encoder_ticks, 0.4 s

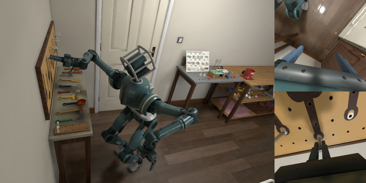R joints 140 53 -113 112 20 -76 87, 554 -308 461, 90 -37 25, 38 93 0, 11. L joints 19 114 -27 114 109 -76 12, 316 471 58, 0 0 -100, 0 100 0, 110. Torso joints 240. Base. Camera 860 816 961, -61 -58 -54, -75 64 15
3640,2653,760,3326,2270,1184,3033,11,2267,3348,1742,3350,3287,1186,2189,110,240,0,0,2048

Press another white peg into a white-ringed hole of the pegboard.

3623,2642,740,3273,2251,1229,3050,0,2259,3343,1752,3347,3283,1182,2192,110,240,0,0,2048
